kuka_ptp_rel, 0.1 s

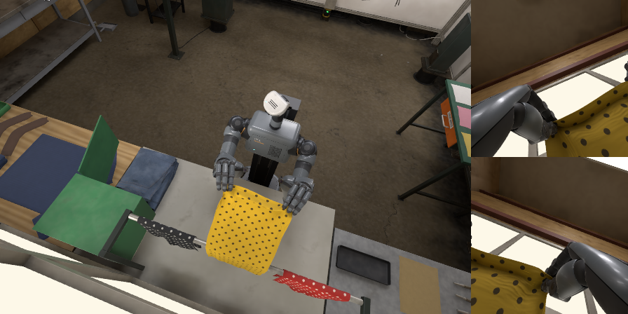R joints 72 7 -3 93 -12 -26 31, 635 -50 1588, 92 36 17, -16 -6 99, 0, tips 17 37 124, 24 49 125, 6 49 125, -13 47 121. L joints 68 14 2 102 -4 -32 21, 622 146 1585, 96 -24 16, 16 -4 -99, 0, tips 16 -38 123, 24 -50 125, 6 -49 125, -13 -48 121. Torso joints 644. Base. Camera 922 53 2290, -49 -15 -86, -37 93 5

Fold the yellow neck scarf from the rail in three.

R: PTP_REL {A1 3.23, A2 2.25, A3 -0.83, A4 -2.43, A5 0.01, A6 -0.84, A7 2.52}
L: PTP_REL {A1 3.39, A2 0.62, A3 0.35, A4 -2.50, A5 0.18, A6 -0.53, A7 0.07}
